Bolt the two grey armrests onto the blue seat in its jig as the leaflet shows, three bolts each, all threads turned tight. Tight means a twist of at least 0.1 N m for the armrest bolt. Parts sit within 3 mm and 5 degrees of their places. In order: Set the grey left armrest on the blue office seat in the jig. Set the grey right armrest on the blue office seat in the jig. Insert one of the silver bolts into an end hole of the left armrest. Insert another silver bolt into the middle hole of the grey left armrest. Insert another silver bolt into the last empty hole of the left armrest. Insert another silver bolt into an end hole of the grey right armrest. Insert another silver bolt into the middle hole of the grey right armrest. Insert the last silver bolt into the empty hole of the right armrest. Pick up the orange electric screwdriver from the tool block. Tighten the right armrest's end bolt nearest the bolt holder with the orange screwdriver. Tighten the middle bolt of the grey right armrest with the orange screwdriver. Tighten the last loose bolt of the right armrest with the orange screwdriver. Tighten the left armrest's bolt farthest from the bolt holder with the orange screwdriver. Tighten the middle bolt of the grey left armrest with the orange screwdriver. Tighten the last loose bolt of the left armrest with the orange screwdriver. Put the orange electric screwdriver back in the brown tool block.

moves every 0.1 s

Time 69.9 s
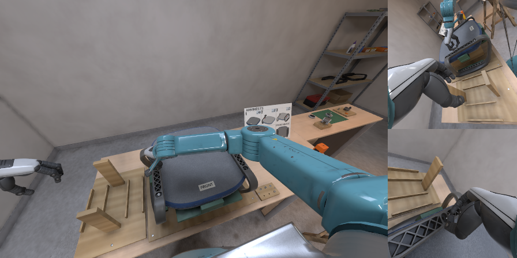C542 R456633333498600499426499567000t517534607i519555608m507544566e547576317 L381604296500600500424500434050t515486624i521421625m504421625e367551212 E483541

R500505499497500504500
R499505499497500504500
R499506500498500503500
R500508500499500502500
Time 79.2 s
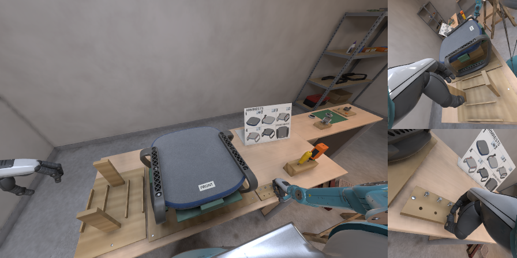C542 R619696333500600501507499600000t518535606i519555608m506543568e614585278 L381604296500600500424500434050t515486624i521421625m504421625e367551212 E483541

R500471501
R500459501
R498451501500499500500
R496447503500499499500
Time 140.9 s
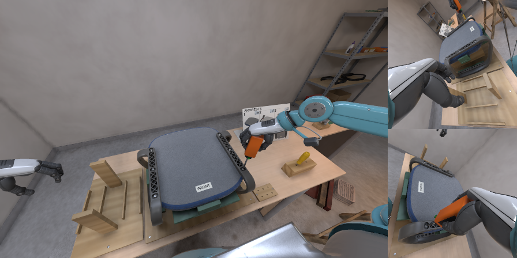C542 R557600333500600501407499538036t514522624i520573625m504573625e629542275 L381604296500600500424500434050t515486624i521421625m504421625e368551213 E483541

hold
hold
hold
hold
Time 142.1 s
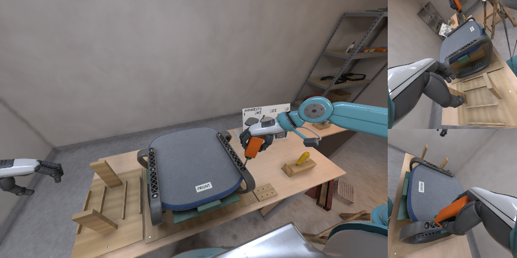C542 R557600333500600501407499538036t514522624i520573625m504573625e629542274 L381604296500600500424500434050t515486624i521421625m504421625e368551213 E483541

hold
hold
hold
hold
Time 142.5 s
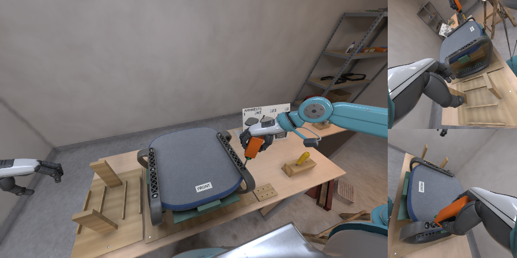C542 R557600333500600501407499538036t514522624i520573625m504573625e629542274 L381604296500600500424500434050t515486624i521421625m504421625e367551212 E483541

hold
hold
hold
hold
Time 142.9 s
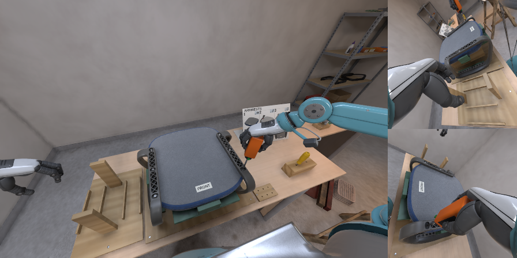C542 R557601333500600501407499538036t514522624i520573625m504573625e629542274 L381604296500600500424500434050t515486624i521421625m504421625e367551212 E483541

hold
hold
hold
R500506499
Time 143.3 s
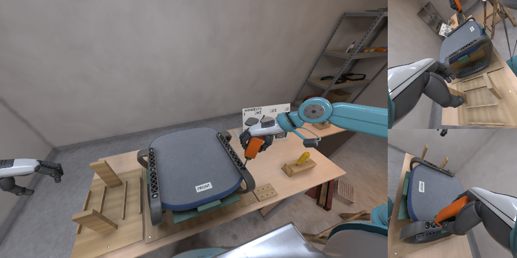C542 R557601333500600501407499538036t514522624i520573625m504573625e629542274 L381604296500600500424500434050t515486624i521421625m504421625e367551212 E483541

R500504499
hold
hold
hold
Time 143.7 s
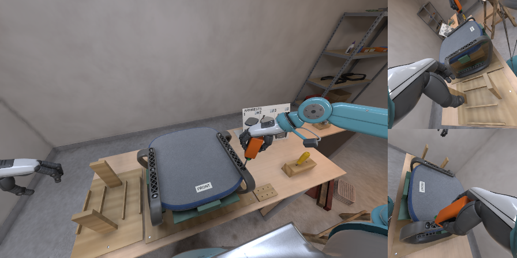C542 R557601333500600501407500537036t512522624i521572625m504574625e629542274 L381604296500600500424500434050t515486624i521421625m504421625e367551212 E483541

Rt507532489
hold
hold
R501501500500494499500t512532490i499481495
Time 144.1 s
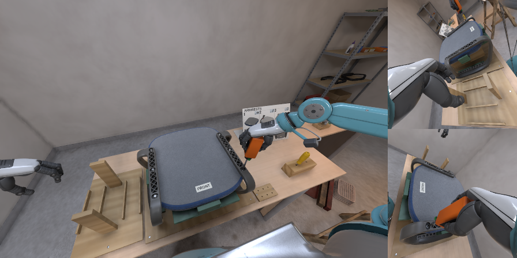C542 R557601333499600500407499536036t508523623i521572625m505575625e628542275 L381604296500600500424500434050t515486624i521421625m504421625e367551212 E483541

R501498501500487499500
R500498501500484499500t515532489m499486496
R500498501500484499500
R499498500500484499500
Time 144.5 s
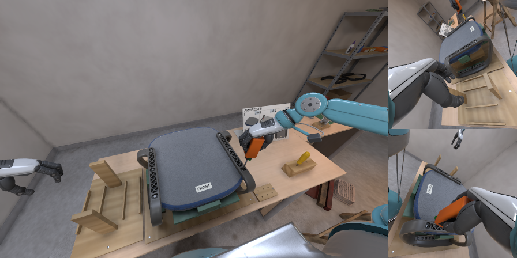C542 R557601332499600500401499514036t513522624i521572625m504574625e627545278 L381604296500600500424500434050t515486624i521421625m504421625e367551212 E483541

R499498499500484499500
R499497499500484499500
R500497500500485499500t504533489i499479494m500490497
R500497500500490500500
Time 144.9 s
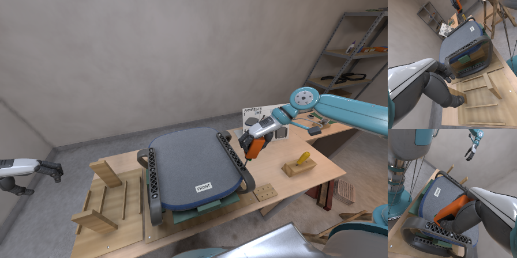C542 R557600332500600500401500490036t520522624i520573625m504572625e625549283 L381604296500600500424500434050t515486624i521421625m504421625e367551212 E483541

hold
Rt500532489m501492497
hold
R499498500
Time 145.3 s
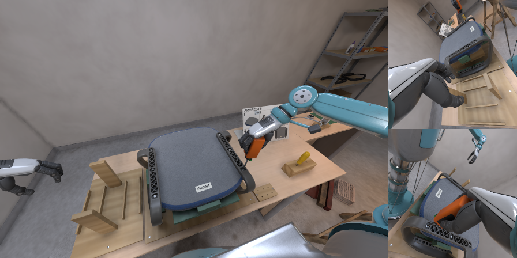C542 R557600332500600500401500486036t519522624i520573625m504572625e624549284 L381604296500600500424500434050t515486624i521421625m504421625e367551212 E483541

R500489500t500531489
R500481501500501500500
R497480508500505500500
R494485517500510500500t500532489m500490497
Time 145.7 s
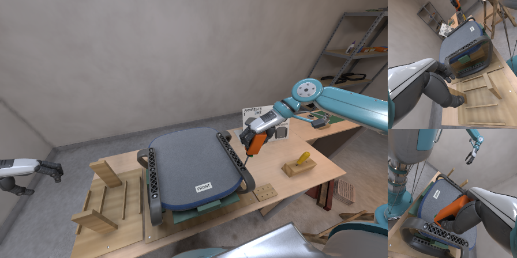C542 R557595333500600500401500488036t518522624i520573625m504573625e624549284 L381604296500600500424500434050t515486624i521421625m504421625e367551212 E483541

R492492523500514500500
R491497526501516500500
R491499527501516500500
R491499527501517500500
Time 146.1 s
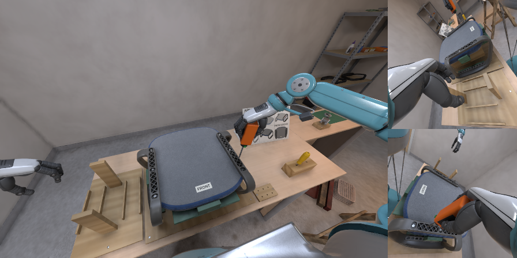C542 R553592343500600500400500509036t517522624i520573625m503573625e621551289 L381604296500600500424500434050t515486624i521421625m504421625e367551212 E483541

R491500527501517500500t500531489m501490497
R491500527501517500500
R491500526501516500500
R492502524501514500500e491503511
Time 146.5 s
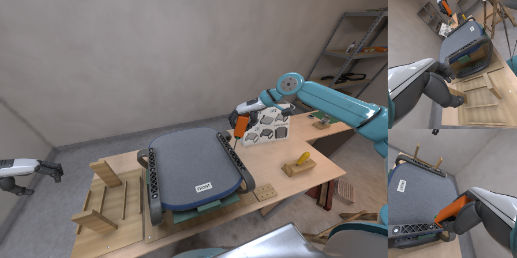C542 R549593355500600501406500533036t515522624i520573625m504573625e616554295 L381604296500600500424500434050t515486624i521421625m504421625e367551212 E483541

R494508517501510500500e494502507
R497512509501506500500e497502503
R499509503
R500502500500501500500
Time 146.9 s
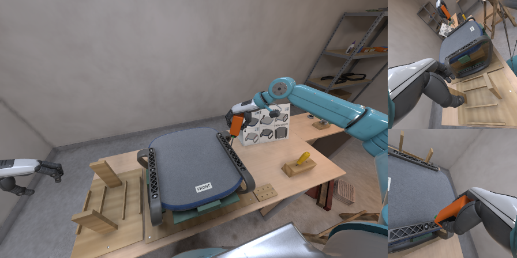C542 R547597361501600501411500545036t514523624i520573625m504574625e614556297 L381604296500600500424500434050t515486624i521421625m504421625e367551212 E483541

hold
R500499500
hold
R499501500
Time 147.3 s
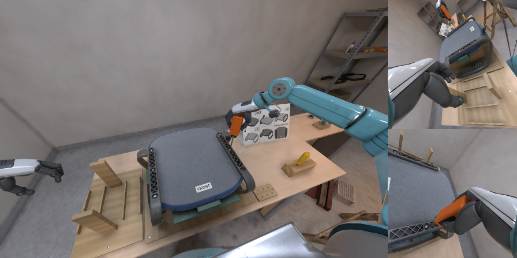C542 R547597361501600501411500546036t514523624i520573625m504574625e614556297 L381604296500600500424500434050t515486624i521421625m504421625e367551212 E483541

R499503500
R499505500
R499506500
R500509500
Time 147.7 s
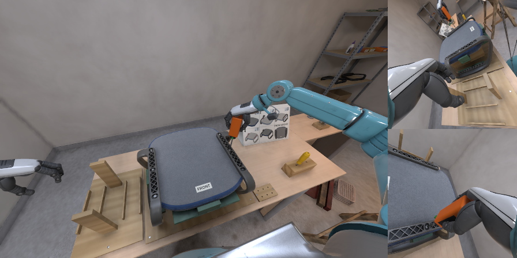C542 R547599361501600501411500546036t514523624i520573625m504574625e614556297 L381604296500600500424500434050t515486624i521421625m504421625e367551212 E483541

R500513499
R501513499
R501513499t505532489
hold
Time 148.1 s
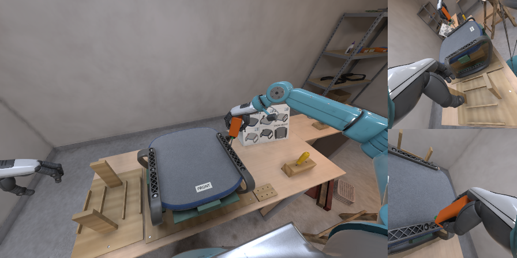C542 R547600362500600502411499546036t512522623i520572625m504574625e614557298 L381604296500600500424500434050t515486624i521421625m504421625e367551213 E483541

hold
hold
hold
hold
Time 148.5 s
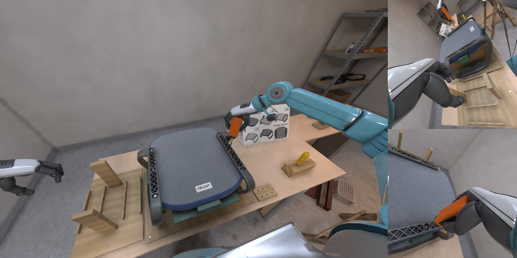C542 R547600362500600502411499546036t513522623i520573625m504574625e614557298 L381604296500600500424500434050t515486624i521421625m504421625e368551213 E483541

hold
hold
hold
hold
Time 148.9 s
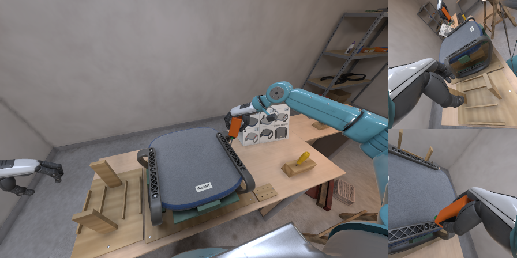C542 R547600362500600502411499546036t513522623i520573625m504574625e614557298 L381604296500600500424500434050t515486624i521421625m504421625e367551213 E483541

hold
hold
hold
hold
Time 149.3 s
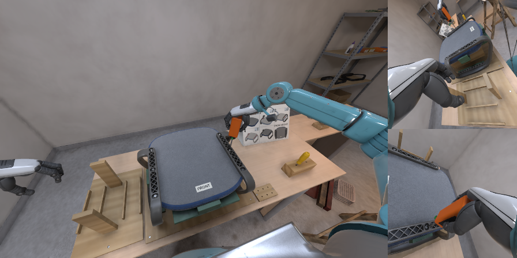C542 R547600362500600502411499546036t513522624i520573625m504574625e614557298 L381604296500600500424500434050t515486624i521421625m504421625e367551213 E483541

hold
hold
hold
hold
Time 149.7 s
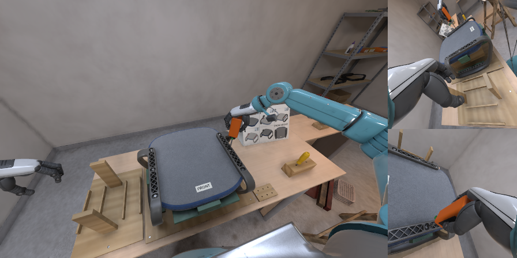C542 R547601362500600502411499546036t513522624i520573625m504574625e614557297 L381604296500600500424500434050t515486624i521421625m504421625e367551213 E483541

hold
hold
hold
hold
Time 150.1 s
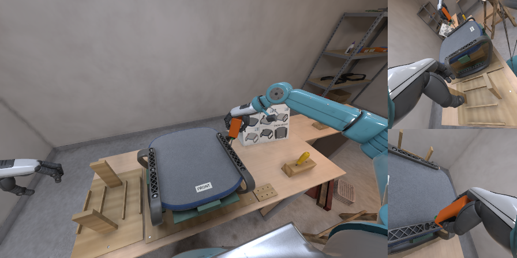C542 R547601362500600502411499546036t513522624i520573625m504574625e614557297 L381604296500600500424500434050t515486624i521421625m504421625e367551213 E483541

hold
hold
hold
R501507499
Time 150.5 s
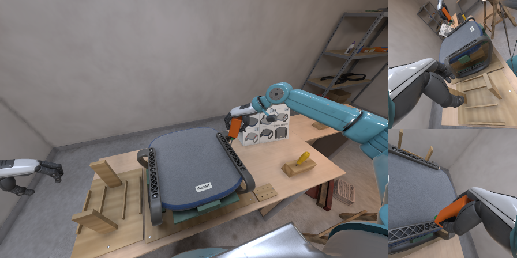C542 R547601362500600502411499546036t513522624i520573625m504574625e614557297 L381604296500600500424500434050t515486624i521421625m504421625e367551212 E483541

R501506499
hold
hold
hold
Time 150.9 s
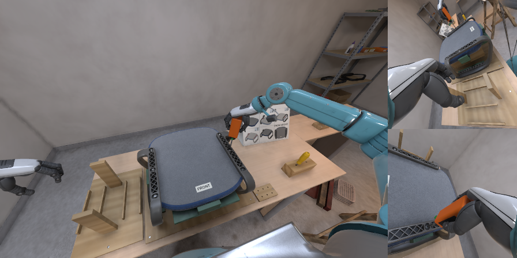C542 R547601362500600502411500546036t513522624i520573625m504574625e614557297 L381604296500600500424500434050t515486624i521421625m504421625e367551212 E483541

hold
hold
hold
hold
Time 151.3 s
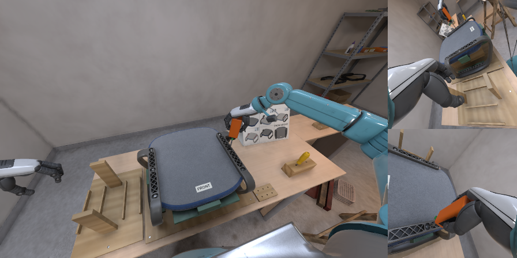C542 R547601362500600502411500545036t511523623i521572625m504574625e614557297 L381604296500600500424500434050t515486624i521421625m504421625e367551212 E483541

R501504500
hold
hold
R500501499500493500500
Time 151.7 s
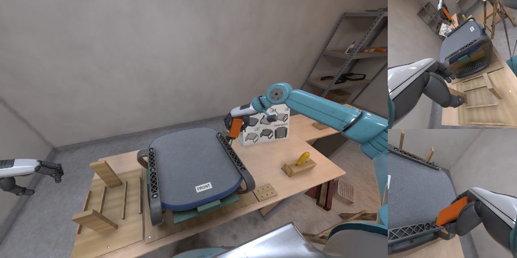C542 R547601361500600501410499543036t505523623i521571625m505576625e614557297 L381604296500600500424500434050t515486624i521421625m504421625e367551212 E483541

R500498499500486499500t514532490i499481495m499486496
R500498500500484499500t519532490i499483495
R500498501500485499500
R499497500500485499500t521532491i499485496
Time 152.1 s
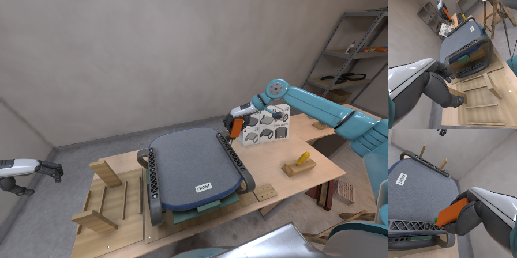C542 R547601361499600502402499519036t506522623i521570625m505575625e611559300 L381604296500600500424500434050t515486624i521421625m504421625e367551212 E483541

R499497499499484499500
R500497499499483499500t517531491m499488497
R500497499500485499500t514530490
R499497499500491500500t510529490m500490497
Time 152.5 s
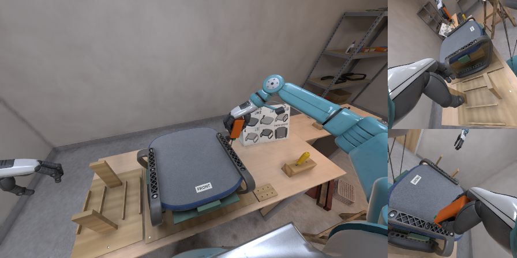C542 R547601361500600501400500495036t516522624i521572625m504573625e607560304 L381604296500600500424500434050t515486624i521421625m504421625e367551212 E483541

Rt508528491i499483495m500492497
Rt506529491
hold
Rt505531490i499481495m500491498
R500497500500497500500
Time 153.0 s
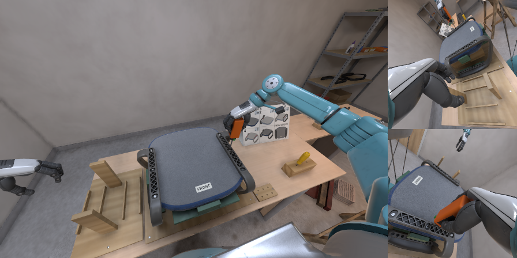C542 R547601361500600501400500493036t516522624i521573625m504574625e606560304 L381604296500600500424500434050t515486624i521421625m504421625e367551212 E483541

R500497500500493500500
R500497499500491500500
R500497499500492500500t503529490
R500499499500495500500t501528491i499481495
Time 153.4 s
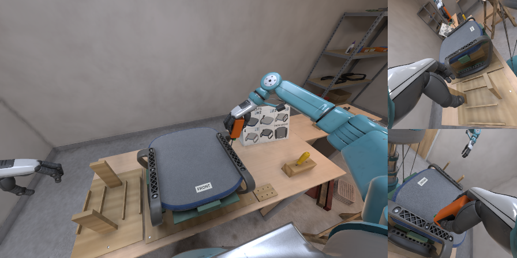C542 R547600361499600501402500482036t519522624i521573625m504573625e603560307 L381604296500600500424500434050t515486624i521421625m504421625e367551212 E483541

hold
R500500500
hold
Rt499528491m501492497
hold
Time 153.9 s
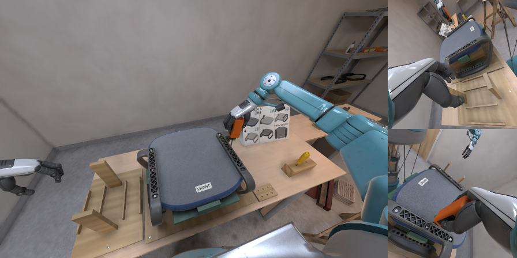C542 R547600361499600501402500481036t518522624i520573625m504573625e603560307 L381604296500600500424500434050t515486624i521421625m504421625e367551212 E483541

R501500500
hold
R501501500t500529491m501490497
hold
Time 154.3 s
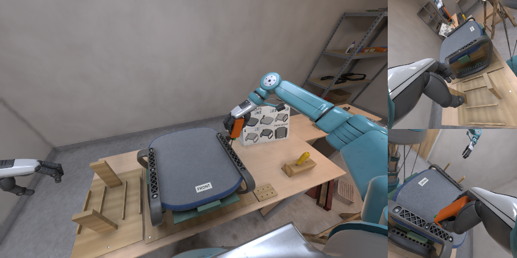C542 R547600361499600501402500481036t515522624i520573625m504574625e603560307 L381604296500600500424500434050t515486624i521421625m504421625e367551212 E483541

hold
R501490500500500499500
R500480501500501499500
R497478507500506500500
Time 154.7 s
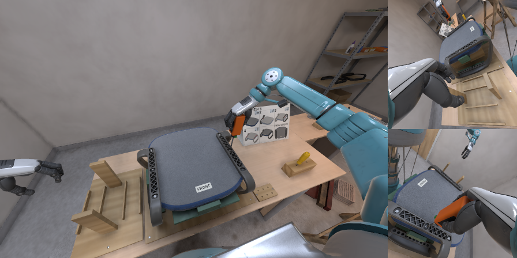C542 R547595361500600501402500483036t514522624i520573625m505574625e603559307 L381604296500600500424500434050t515486624i521421625m504421625e367551212 E483541

R495485512500511501500e499493502
R495492517500515501500e498494503
R495497519500517500500
R494499519501518500500
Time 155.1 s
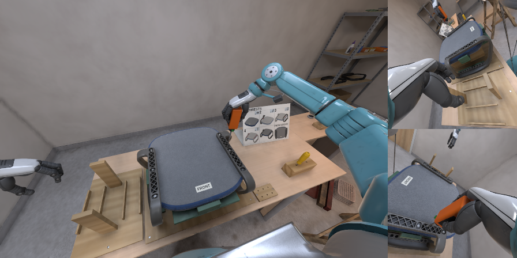C542 R545593369500600501400500505036t514522624i520573625m505574625e601557309 L381604296500600500424500434050t515486624i521421625m504421625e367551212 E483541

R493499519501518501500
R493499519501518501500
R494499519500518501500
R495499519500517500500
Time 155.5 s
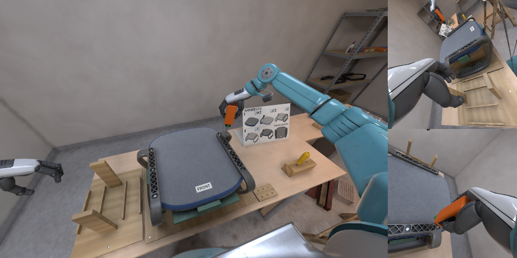C542 R542593377499600501405499532036t514522624i520573625m505574625e600557310 L381604296500600500424500434050t515486624i521421625m504421625e367551212 E483541

R494499520501517500500
R494499520501518501500
R494499519501518501500t501529491i500481495m500490497
R494500518500517500500
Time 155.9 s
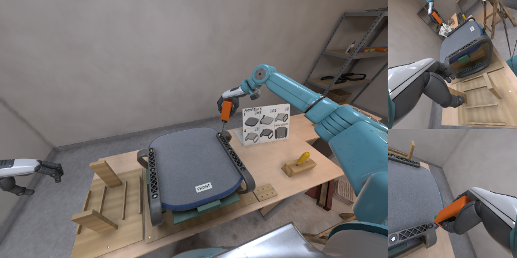C542 R539593385499600501417498555036t513522624i521573625m504574625e596557312 L381604296500600500424500434050t515486624i521421625m504421625e367551212 E483541

R495501517500515500500
R496507512501511500500
R498512507501507500500
R499509503
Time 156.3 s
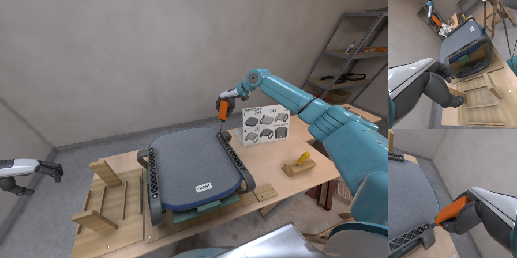C542 R538597390499600502426498567036t512522624i521573625m504574625e593558314 L381604296500600500424500434050t515486624i521421625m504421625e367551212 E483541

hold
hold
R500499499
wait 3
R500498499t504528491
hold
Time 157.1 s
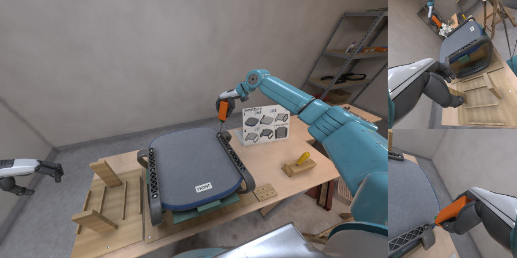C542 R538597390499600502426498567036t512522624i521573625m504574625e593559314 L381604296500600500424500434050t515486624i521421625m504421625e367551212 E483541

hold
Rt504529491
hold
R499500500
R499502501
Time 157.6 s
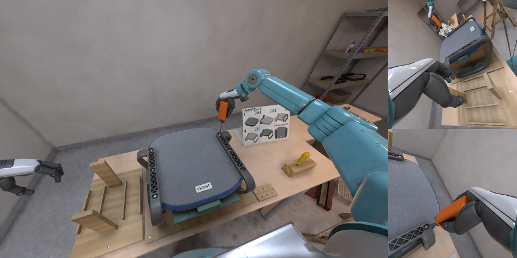C542 R538597390499600502426498567036t513522624i521573625m504574625e593559314 L381604296500600500424500434050t515486624i521421625m504421625e367551212 E483541

R499504501
R500505501
R500508500
R500512500
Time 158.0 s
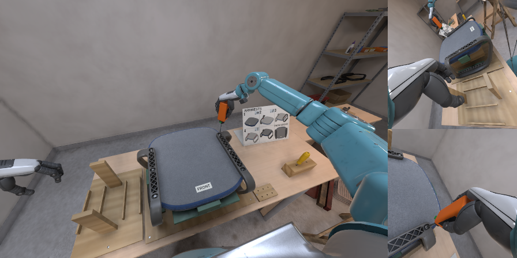C542 R538599391499600502426498567036t513522624i521573625m504574625e593560314 L381604296500600500424500434050t515486624i521421625m504421625e367551212 E483541

R500513499e501502499
R500513499t505531489i499480494m500489496
R501513500m500488496
Rt506532489
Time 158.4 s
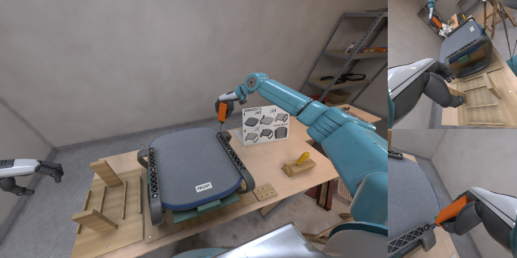C542 R538600391499600503426497567036t512522624i520572625m504574625e593559314 L381604296500600500424500434050t515486624i521421625m504421625e367551213 E483541

Ri500480494m500489497
hold
hold
hold
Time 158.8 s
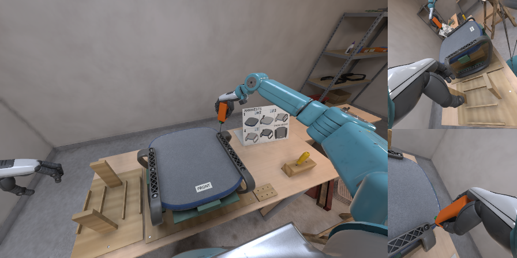C542 R538600391499600503426497567036t512522623i521572625m504574625e593559314 L381604296500600500424500434050t515486624i521421625m504421625e367551213 E483541

hold
hold
hold
hold
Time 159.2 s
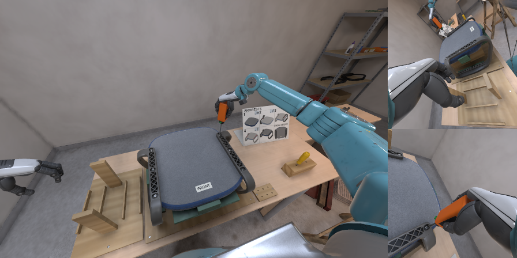C542 R538600391499600503426497567036t512522624i521572625m504574625e593559314 L381604296500600500424500434050t515486624i521421625m504421625e367551213 E483541

hold
hold
hold
hold
